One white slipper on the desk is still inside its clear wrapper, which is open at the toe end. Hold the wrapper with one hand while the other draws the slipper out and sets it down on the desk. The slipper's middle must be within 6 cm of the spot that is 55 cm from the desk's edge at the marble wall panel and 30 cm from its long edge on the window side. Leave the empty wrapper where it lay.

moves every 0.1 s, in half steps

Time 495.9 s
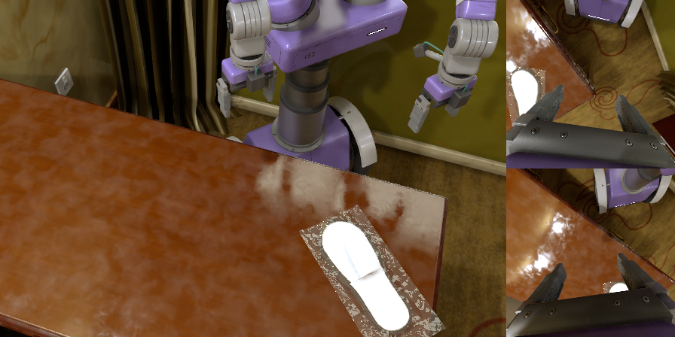C555 R500712437500600500589500547094e489601490 L603716433500600500588500547094e606619497

hold
R500504500 L500506500
R500518500e500518500 L500518500e500518500
R500534500e501536502 L500534500e501534502
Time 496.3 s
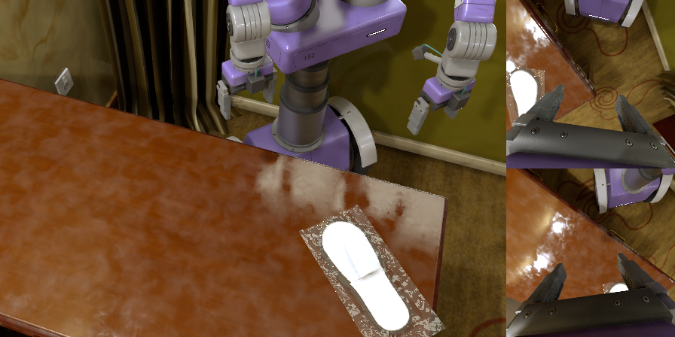C555 R500715437500600500589500547094e489602490 L603719433500600500588500547094e606621497

R500548500e500546500 L500546500e500546500
R502554499e501546493 L500554500e501548497
R500552500e499546494 L500552500e501546497
R500544500e499544498 L500546500e500544500
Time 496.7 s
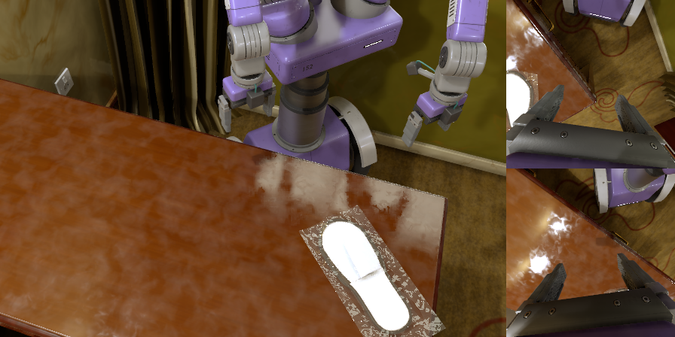C555 R501725437500600500589500546094e489612489 L603730433500600500588500547094e606631497

R498542501e501542502 L500540500e498542501
R500540500e501542502 L500540500e498542501
R500536500e500542504 L500538500e501540502
R500526500e498536510 L500526500e500534504
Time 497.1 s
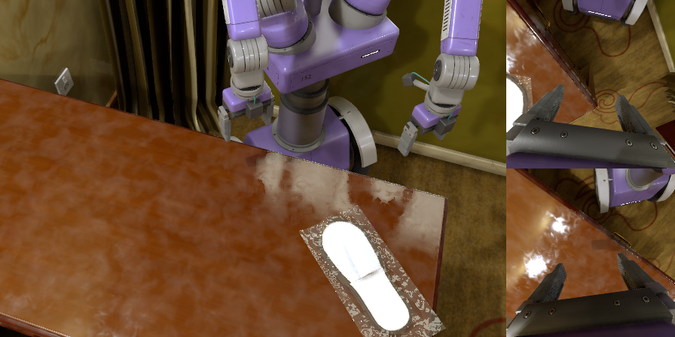C555 R500734437500600500589500547094e489621489 L603738433500600500588500547094e606640497

hold
hold
hold
hold
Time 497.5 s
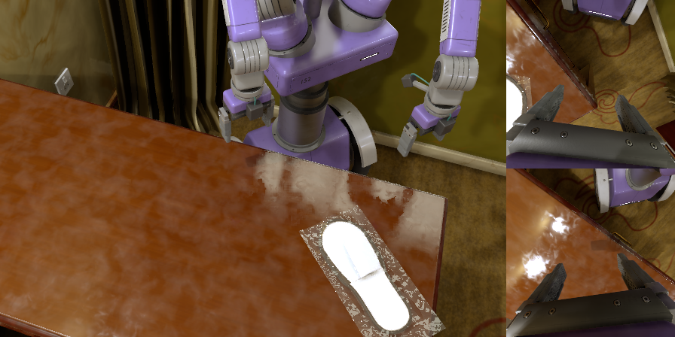C555 R501734437500600500589500547094e489624490 L603739433500600500588500547094e606642497

hold
R512506489 L494506474491510500460
R527512477 L484510447479520499460
R538516469 L481514436475526499460
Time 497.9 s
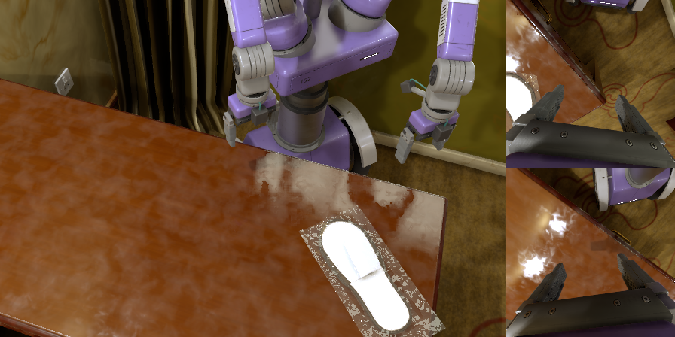C555 R504736434500600500589500546094e490624487 L601740426500600491592504538094e606643496

R542516468 L481512436475526499500
R547518465 L481512436475524499500
R549520464500502500500 L480510434474524497460
R550520461 L478512435474526497460
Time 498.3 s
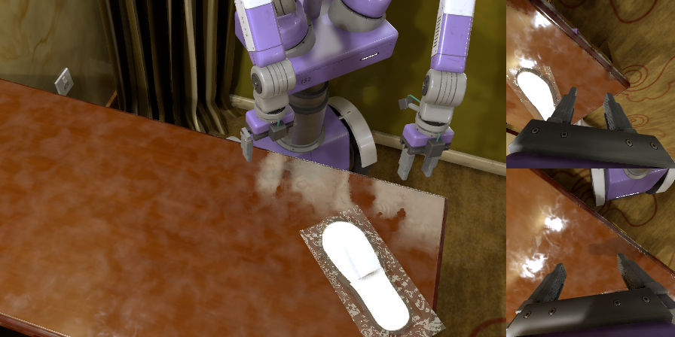C555 R514740427500600501589500546094e493628477 L597743412498596473598508519043e605647492

R550520461 L479510437475526499460
R551520463 L480510438475524499465
R551520463 L481510436475524499500
R550520461 L477508438475526499500
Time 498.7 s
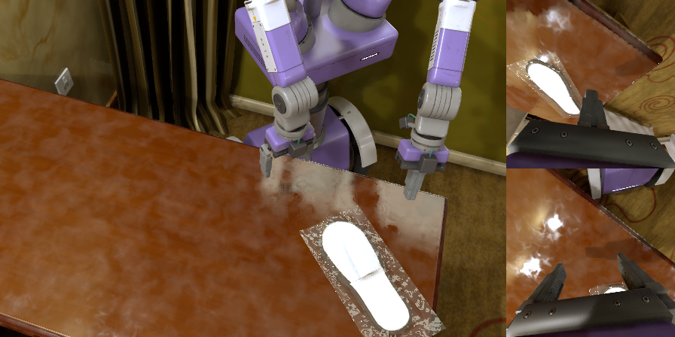C555 R525744419500600501589500546094e498633467 L592745398492590457600509499000e606653488

R550520461 L480510438475526499500
R548520462 L477510438475524499500
R546518463498502501500 L477508438475524499500
R542518468 L478508439475526499500
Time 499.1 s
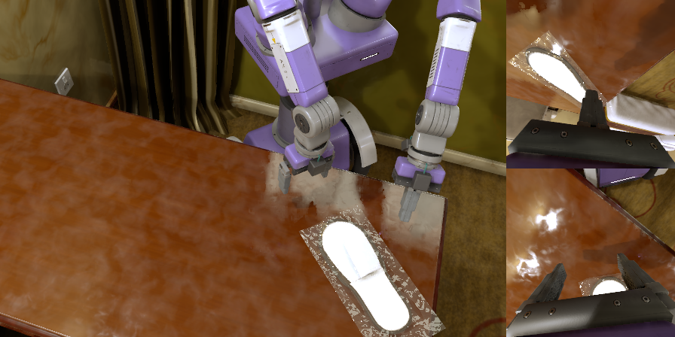C555 R535748411499600500589500545094e505639459 L587747385483581444598506479000e609662484

R539516471 L478508439475526499500
R532512475 L479508441475524499500
R528510479 L480508447478522500500
R516506487499500498500 L488504468486512498500
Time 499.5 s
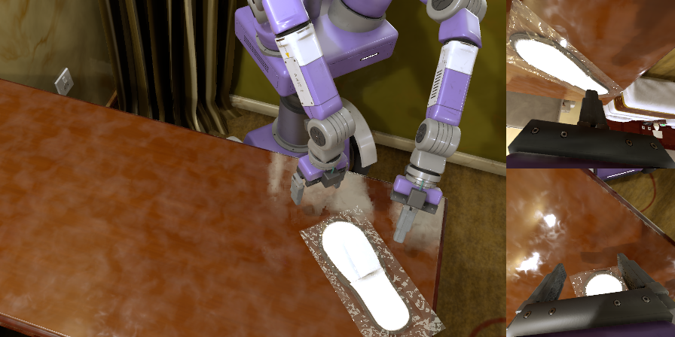C555 R541750406499600500589500545094e510643454 L583748374474572436593501464000e613676479

hold
R498500501 L499498498498500501500
hold
hold
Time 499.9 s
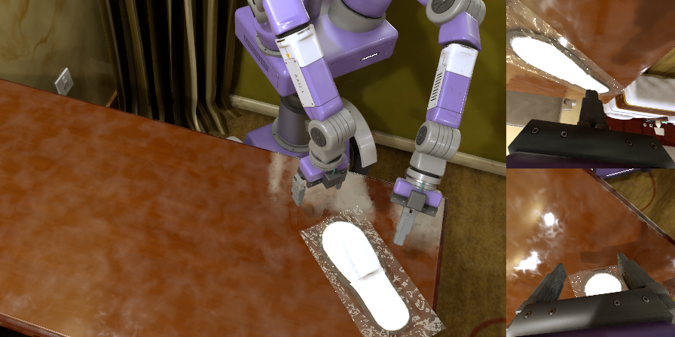C555 R542751406500600500589500545094e510643453 L583748373473571435593500462000e613678479

R495514494500500500460 L499514494
R487530487500500500460 L498530487
R484540481501500502460 L500540482
R486540480 L501540479
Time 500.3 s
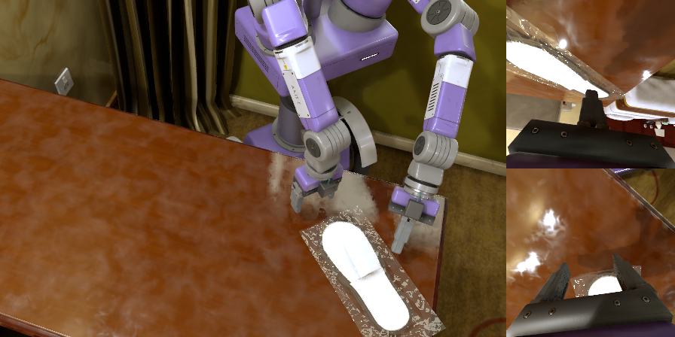C555 R539757403500600500589500545071e511647451 L583755370473571435593500462000e611684477

R488534486500500500460 L501532484
R490524489500500500460 L499524489
R495512494500500500460 L501512493
R497504499500500500460
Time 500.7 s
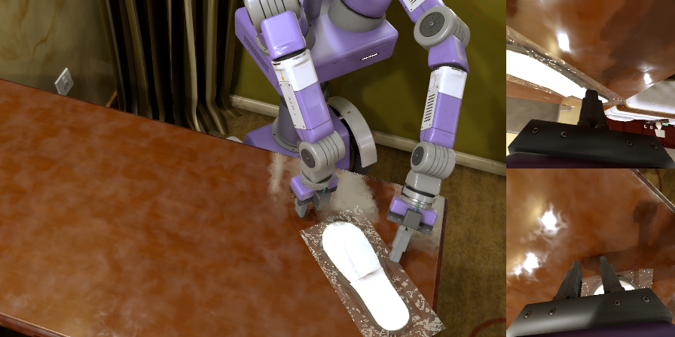C555 R538761401500600501589500545027e511651448 L583759368473571435593500462000e609692476

R500500500500500500466 L500500500
hold
hold
hold
L500502500
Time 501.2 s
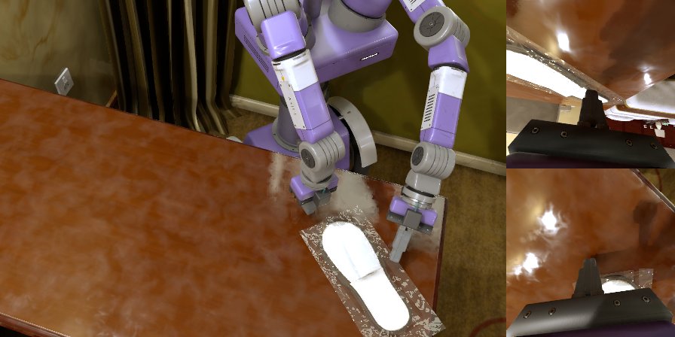C555 R538761401500600501589500545000e511651447 L583759368473571435593500462000e609692476

L500506500
L500510500
L500510500
L500512500
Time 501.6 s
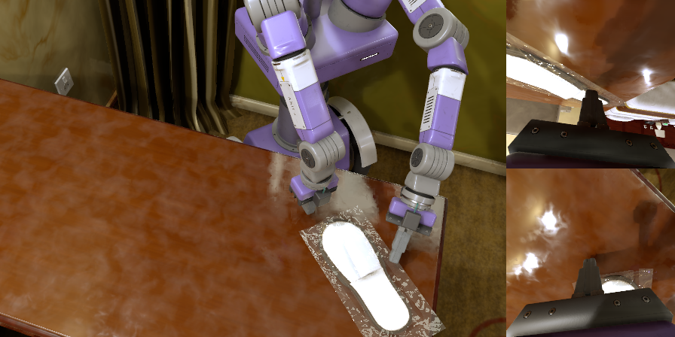C555 R538761401500600501589500545000e511651448 L583761368473571435593500462000e609693476

L500512500
L500512500
L500510500
L500512500
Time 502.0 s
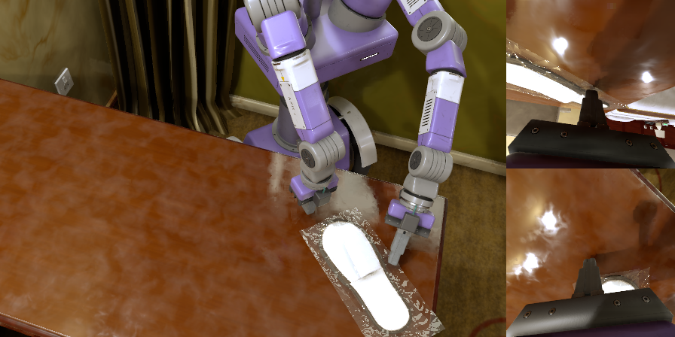C555 R538761401500600501589500545000e511651448 L583763368473571435593500462000e609695476

L500512500
L500516500
L500502500500500500500
L500502500502500499500
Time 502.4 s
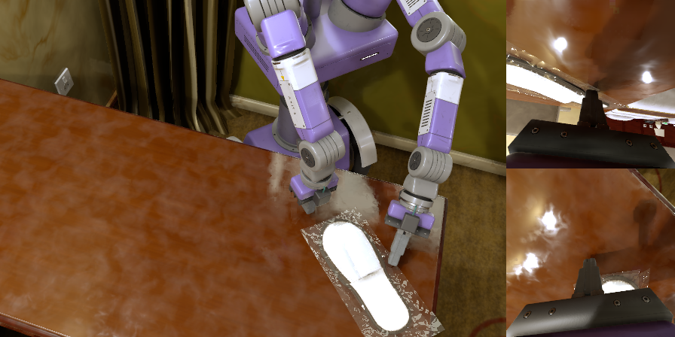C555 R538761401500600501589500545000e511651448 L583763368473570434593500462000e609695476

L500502500
hold
hold
hold
R504510494 L498504501
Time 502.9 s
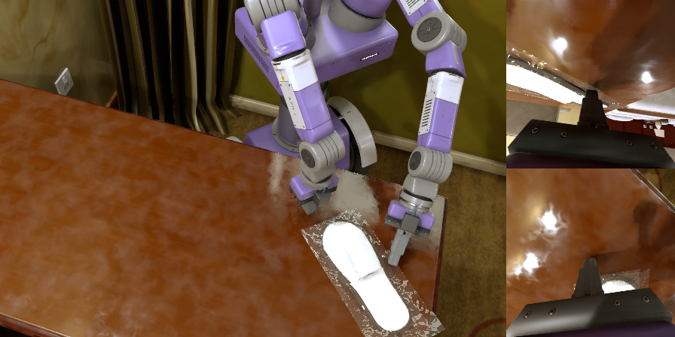C555 R538761401500600501589500545000e511651448 L583763368473570434593500462000e609695476

R507518487 L500506500
R507520483 L500506500
R509514482499500498500
R510508479
